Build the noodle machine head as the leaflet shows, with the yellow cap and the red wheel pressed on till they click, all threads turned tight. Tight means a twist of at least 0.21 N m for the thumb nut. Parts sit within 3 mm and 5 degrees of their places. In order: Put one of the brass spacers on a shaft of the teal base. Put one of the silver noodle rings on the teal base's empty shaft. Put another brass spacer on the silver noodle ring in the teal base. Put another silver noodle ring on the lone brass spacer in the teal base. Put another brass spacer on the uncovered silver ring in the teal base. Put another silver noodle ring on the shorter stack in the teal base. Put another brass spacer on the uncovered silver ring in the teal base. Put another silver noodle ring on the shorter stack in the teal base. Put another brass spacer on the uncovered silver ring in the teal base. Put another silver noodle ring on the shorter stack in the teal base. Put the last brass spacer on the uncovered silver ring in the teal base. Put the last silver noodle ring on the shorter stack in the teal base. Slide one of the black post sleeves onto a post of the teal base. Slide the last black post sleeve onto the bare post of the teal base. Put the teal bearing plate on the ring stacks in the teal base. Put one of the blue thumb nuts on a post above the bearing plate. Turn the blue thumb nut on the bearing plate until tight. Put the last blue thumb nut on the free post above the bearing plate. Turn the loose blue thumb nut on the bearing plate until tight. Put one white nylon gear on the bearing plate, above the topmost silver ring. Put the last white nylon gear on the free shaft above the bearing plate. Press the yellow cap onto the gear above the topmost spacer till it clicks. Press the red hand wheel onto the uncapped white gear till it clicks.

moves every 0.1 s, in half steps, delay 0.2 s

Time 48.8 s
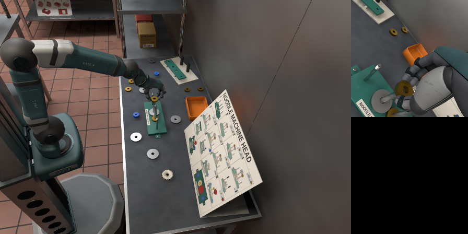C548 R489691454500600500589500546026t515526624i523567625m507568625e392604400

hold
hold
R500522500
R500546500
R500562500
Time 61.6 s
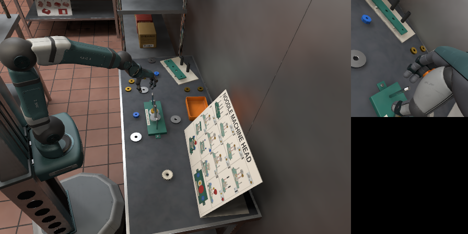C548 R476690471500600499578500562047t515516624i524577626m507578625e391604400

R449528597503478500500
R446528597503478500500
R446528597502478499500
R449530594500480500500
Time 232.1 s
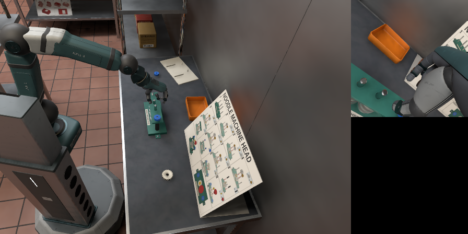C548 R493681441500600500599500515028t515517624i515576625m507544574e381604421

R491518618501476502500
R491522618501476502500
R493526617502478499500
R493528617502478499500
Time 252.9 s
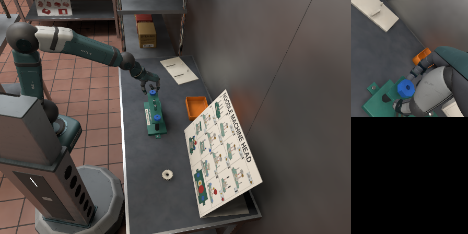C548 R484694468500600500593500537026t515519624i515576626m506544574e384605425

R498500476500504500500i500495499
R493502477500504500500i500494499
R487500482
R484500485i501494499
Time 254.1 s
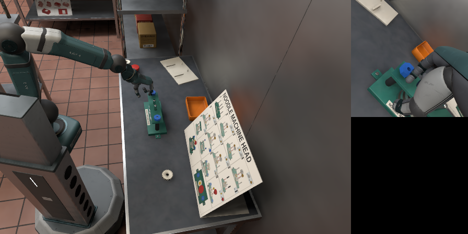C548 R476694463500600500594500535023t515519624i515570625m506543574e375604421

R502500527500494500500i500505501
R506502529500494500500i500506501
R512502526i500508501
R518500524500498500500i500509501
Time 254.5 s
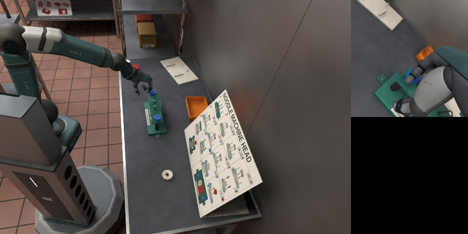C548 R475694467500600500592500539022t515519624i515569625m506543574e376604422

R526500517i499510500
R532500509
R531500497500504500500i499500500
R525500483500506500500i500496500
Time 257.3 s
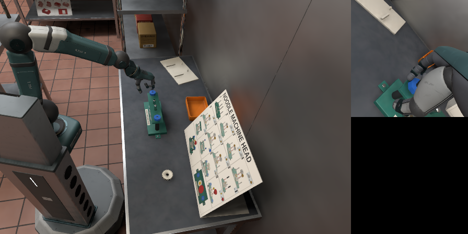C548 R477694471500600500591501541027t515519624i515579626m506544574e379604423

R503500500i500495499
R515500503
R528500502500502500500
R532500494500504500500
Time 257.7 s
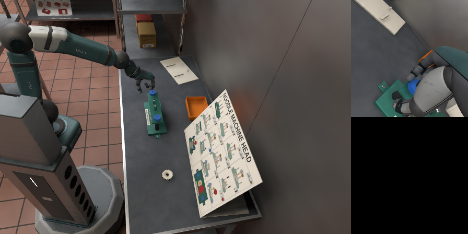C548 R478694471500600500591500541025t515519624i515575625m506544574e379604423

R525500483502506499500
R510500478502506499500
R499500477500504500500
R498500476500504500500
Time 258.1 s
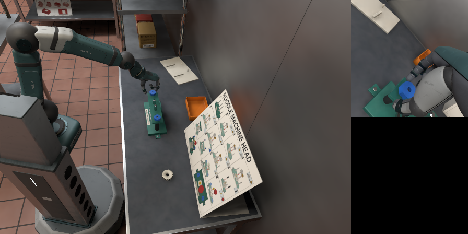C548 R484694470500600500593500538025t515519624i515575625m506544574e384605425

R499500474500506500500i500497500
R496500474i500495500
R493500477500504500500i500494500
R489500481i500493500
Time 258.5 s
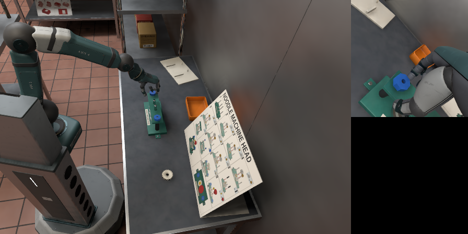C548 R483694465500600500594500534027t515519624i515578625m506544574e382605424

R484500485
R482500492i501495499
R480500496
R480500504500498500500
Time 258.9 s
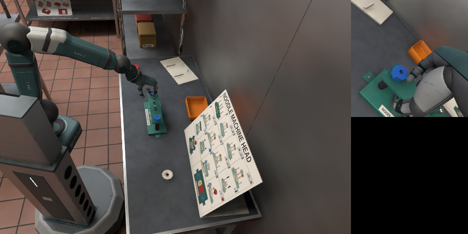C548 R481694461500600500595500533024t515519624i515573626m506543574e379604422

R479500510500496500500i500501500
R485500513498496501500i499503500
R489500518498494501500i500503501
R493500522500494500500i500504501
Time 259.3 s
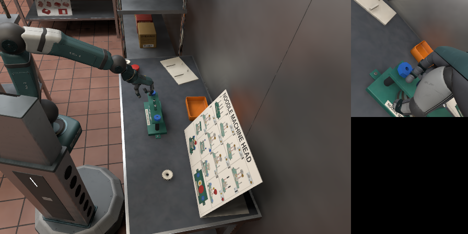C548 R476694462500600500594499534023t515519624i515571625m506544574e375604421

R497500527500494500500
R502500527i500506501
R507500526500496500500i500507501
R512500526500496500500
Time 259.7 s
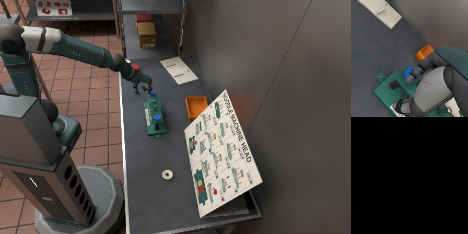C548 R475694466500600500592500538022t515519624i515570625m506543574e375604421

R518500527500496500500i500510501
R527500519i499510500
R533500508502502499500
R532500494502504499500i499498500
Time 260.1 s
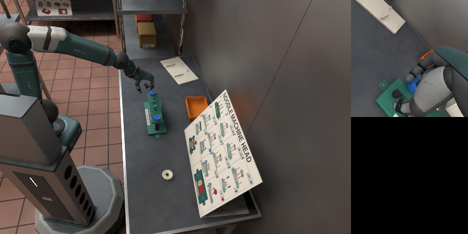C548 R478694471500600500591500541025t515519624i516576626m506544574e379604423

R525500483500506500500i500495500
R511500480500506500500
R499500477500504500500
R496500477500504500500
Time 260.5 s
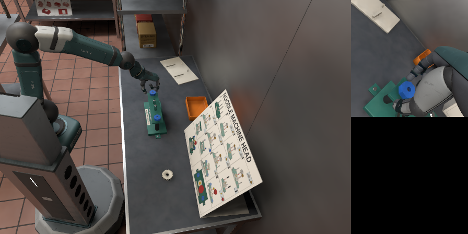C548 R484694469500600500593500538025t515519624i515576626m506544574e384605425

R499500474500506500500
R498500476i500494499
R493500477500504500500i500493499
R489500481i500493499
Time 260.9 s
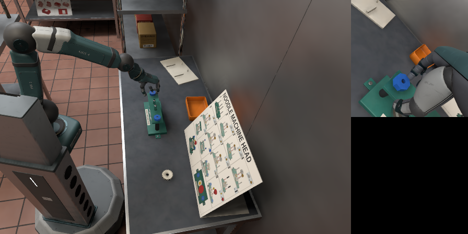C548 R483694465500600500594500534027t515519624i515579626m506544574e382605424

R484500485500502500500i500493499
R481500490
R479500497500498500500i500497500
R480500504i500500501
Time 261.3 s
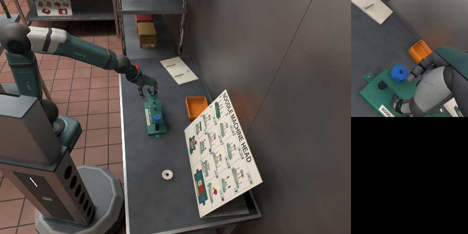C548 R481694461500600500595500532024t515519624i515572625m506543574e379604423

R481500509500496500500i500502501
R485500513500496500500i500502500
R489498518500494500500i500502500
R493500522498494501500i501503500
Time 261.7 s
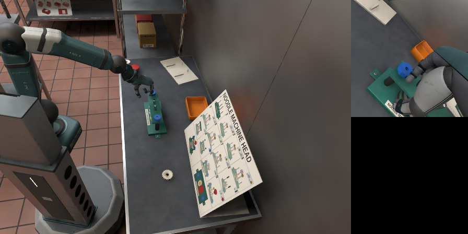C548 R476694462501600500594499534023t515519624i515572625m506543574e375604421

R497500527500494500500
R502500527500494500500i500505501
R505500527i500506501
R512500526500496500500i500508501
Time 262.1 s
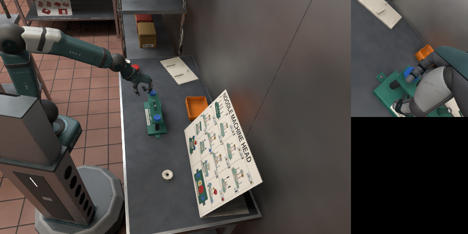C548 R475694466500600500592500538022t515519624i516570625m506543574e375604421

R517500525500496500500i499509501
R512500516i499510501
Ri499506500
Ri500498500
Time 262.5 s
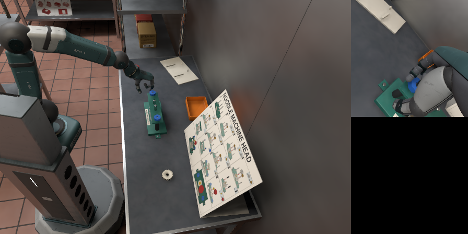C548 R477694471500600500591500541025t515519624i516576626m506544574e379604423

Ri500496500
R504500502i500496500
R515504503
R530508504500502500500
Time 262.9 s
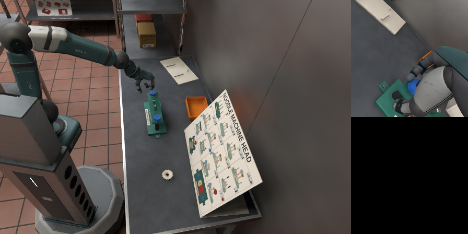C548 R477694471500600500591500541025t515519624i515576626m506544574e379604423

R533508495500506500500
R527504482500506500500
R512498477502506499500
R498500476502506499500
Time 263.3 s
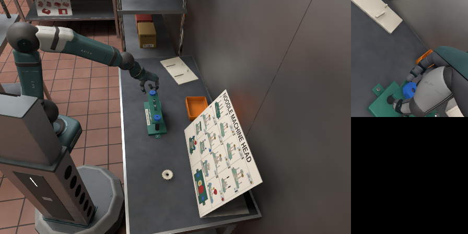C548 R483695471499600500592501539025t515519624i515575626m506544574e384605425

R496500477500504500500
R498500476500504500500
R498500476500504500500i500496499
R495500478500504500500i500495499
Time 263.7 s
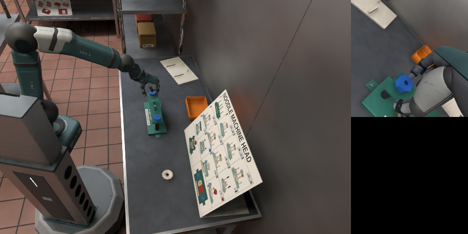C548 R484695466500600500594500535026t515519624i515578626m506544574e383605424

R490500482i500494499
R484500485
R481498490i500496500
R480500496
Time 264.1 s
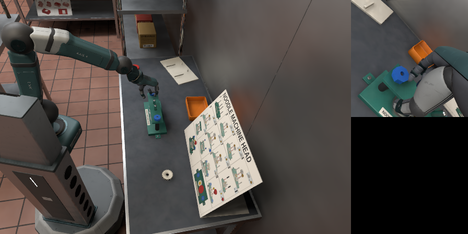C548 R482695462500600500595500533025t515519624i515574625m506544574e381604423

R480500504500498500500i501497500
R479500510498496501500
R485500516498494501500
R489500520500494500500
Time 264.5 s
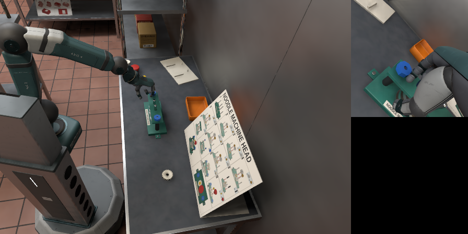C548 R478695461500600500594499533024t515519624i515572625m506543574e377604422

R492500525500494500500i501502500
R495502528500494500500i501504501
R501504528500494500500i501506501
R505504530498494501500i500509502
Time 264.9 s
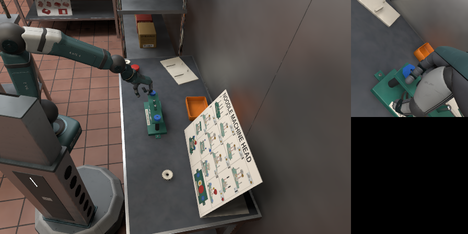C548 R475695465500600500593500537021t515519624i515567624m506543574e376604421

R512502526i499509501
R519500526500496500500i499510501
R527500519500498500500i499509501
R531500508500502500500
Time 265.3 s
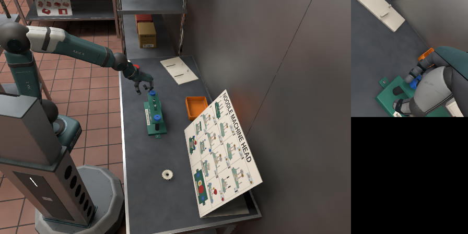C548 R477695470500600500592500540023t515520624i516572625m506544574e378604423

R530500495500504500500i499500500
R527500485500506500500t500502500i500494499
R523500483502506499500t500504500i500495499
R518502487502504499500t500501500i500496500
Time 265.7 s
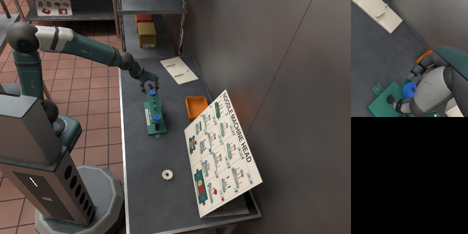C548 R483695471500600500592500539026t515520624i515578626m506544574e384605425

R510502494500502500500t500503500i500497500
Rt500499500i499500500
Ri500499500
hold
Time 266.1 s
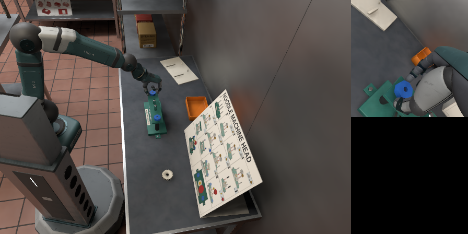C548 R486695469500600500593500536021t515522624i515573625m506544574e386605426

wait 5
Rt500504500i500495500
hold
Rt500504500i500495500
Rt500499500i500495500
Rt500501500i500498500
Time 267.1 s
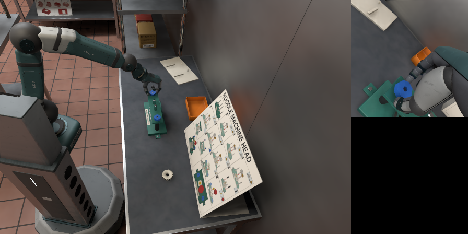C548 R486695469500600500593500536018t515524624i515569626m506544574e386605425

Rt500505499i500495498m500500499
Rt501510498i501491497m500500497
hold
Rt501509498i501491498m500500497
Rm500500497
Rm500500497
Rm500500497
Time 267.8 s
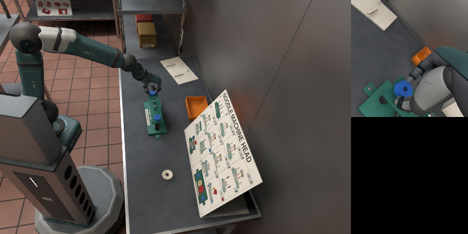C548 R486695469500600500593500536015t515525624i515567625m506544570e386605425

hold
Rm500500497
hold
Rm500500497
hold
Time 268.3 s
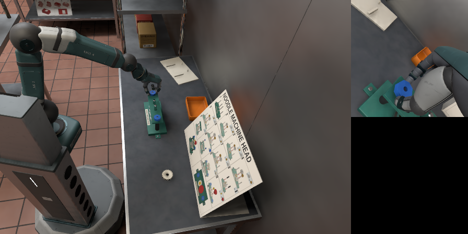C548 R486695469500600500593500536015t515525624i515567625m506544566e386605425

hold
Rm500501499
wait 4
Rt501505499i501495499m500500501
Rt500496500i500504500m500500502
Rt498495500i502505500m500500503
Rt492498500i507502500m500500503
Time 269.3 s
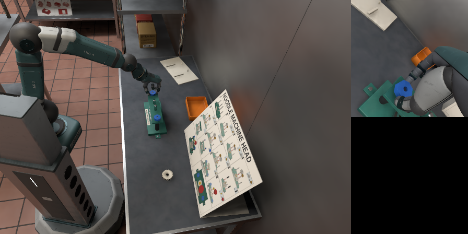C548 R486695469500600500593500536016t515525624i515567625m506545564e386605425

Rt486503500i514497500
Rt484508500i516493500m500500502
Rt489509500i510492500
Rt498510500i502491499m500500502
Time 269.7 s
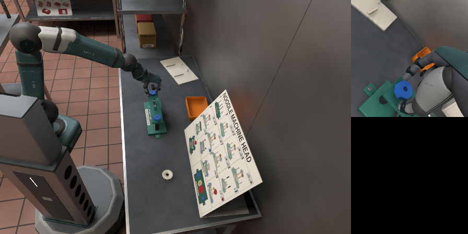C548 R486695469500600500593500536018t504523624i526569625m506545567e386605425

Rt506511500i495489498
Rt510512499i493488497
Rt510506500i494492498
Ri494492497
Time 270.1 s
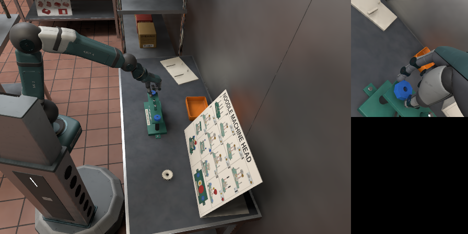C548 R486695469500600500593500536003t499534624i531559625m506545569e386605425

Rt510505499i493493497
Rt512505499i493493497m500500501
Rt514505498i492493497
Rt515506498i492493497
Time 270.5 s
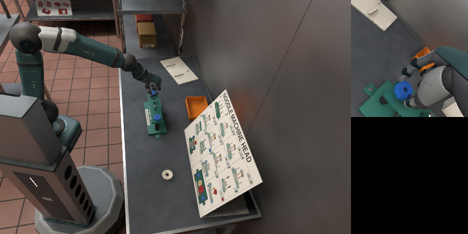C548 R486695469500600500593500537006t500532624i528561625m506545569e386605426

Rt515508498i492492497
Rt515509498i494491497
hold
Rt511497500i497503500
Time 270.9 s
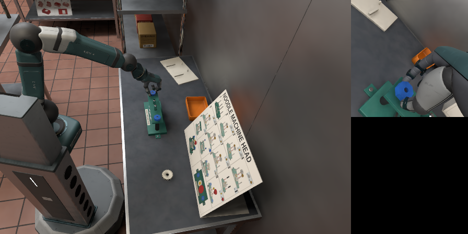C548 R486695469500600500593500537012t505527624i519565625m506545570e386605426

Rt510495500i497506500
Rt509495500i498506500
Rt498498500i503503500
Rt488501500i511499500
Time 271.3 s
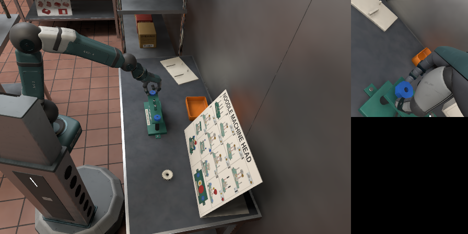C548 R486695469500600500593500537019t515523624i515569625m506545570e386605426

Rt482506500i516494500
Rt484509500i514492500
Rt493510500i507491499
Rt503511500i498489498
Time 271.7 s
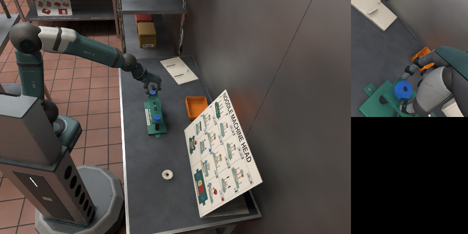C548 R486695469500600500593500536017t501524624i529568626m506545570e386605425

Rt509512499i493488497
Rt511507500
hold
Rt510505499i494492497
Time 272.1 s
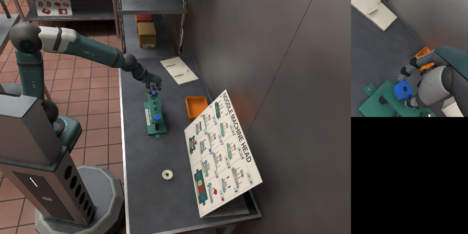C548 R486695469500600500593500536004t499533624i531560625m506545570e386605425

Rt512505499i493493497
Rt513505499i492493497
Rt515506499i492493497
Rt516507498i492493497
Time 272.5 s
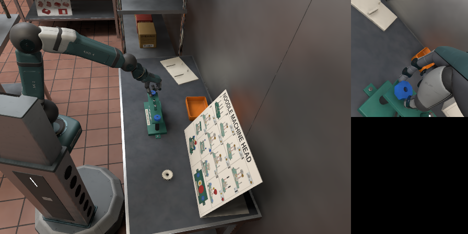C548 R486695469500600500593500537006t500532623i527561625m506545570e386605426

Rt516508498i493492497
Rt516509498
R500498494t512509498
Rt511505499i498496499
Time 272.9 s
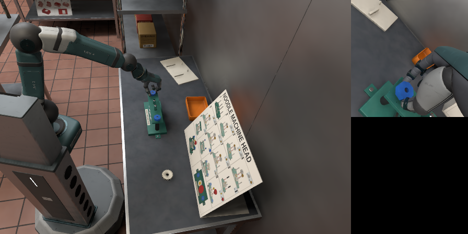C548 R486695469500600500593500537012t505528623i518564625m506545570e386605426

Rt511497501i497504500
Rt511494501i497507500
hold
Rt502497500
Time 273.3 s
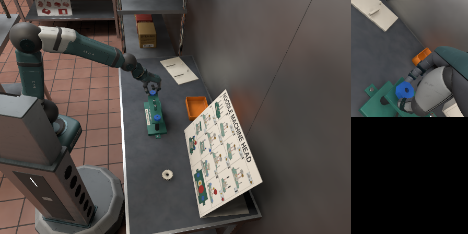C548 R486695469500600500593500537017t512524624i515568625m506545570e386605426

Rt499499500i500501500
Ri501500500
Rt500501500i501500500
Rt500501500i500501500m500500502
Ri500501500
Rt500502500i500498500m500499504
Rt500504500i500495500
Rt500504500
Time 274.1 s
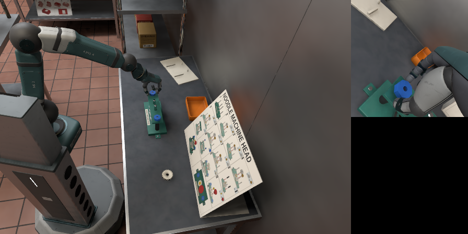C548 R486695468500600500593500536022t515521624i515572625m506545571e386605425

Rt500504500i500495500
Rt500499500i500499500
Rt500503499i501496499
Rt500508498i501492498m500500497
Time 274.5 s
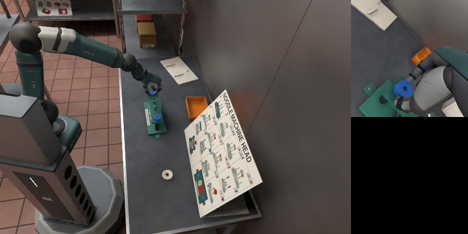C548 R486695468500600500593500536017t516524624i516567625m506544574e386605425

Rt500511498i501490498
Ri501491498m500500497
Ri501490497m500500497
Rt501510498m500500497
Rm500500497
Rm500500497
hold
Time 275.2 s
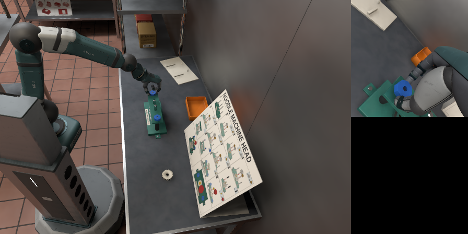C548 R486695468500600500593500536015t515525624i515566625m507544569e386605425

Rm500500497
hold
hold
Rm500501498
hold
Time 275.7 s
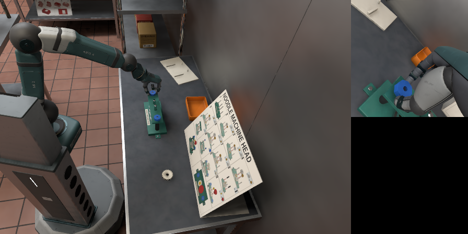C548 R486695468500600500593500536015t515525624i515566625m507544565e386605425

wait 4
Rt500508498i501492498m500500501
Rt500498500i500502500m500500502
Rt500495500i501505500m500500503
Rt494496500i506503500
Rt487501500i512499500m500500502
Rt483506500i515494500m500500502
Rt486508500i513493500
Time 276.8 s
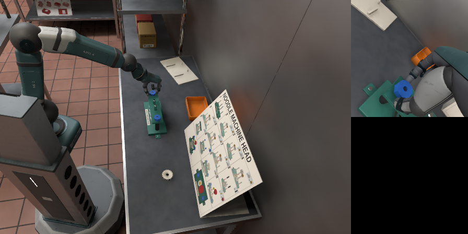C548 R486695468500600500593500536021t514521624i517570625m507545566e386605425

Rt495509500i505492499m500500502
Rt504511499i497490498
Rt510513499i493488497
Rt510507500
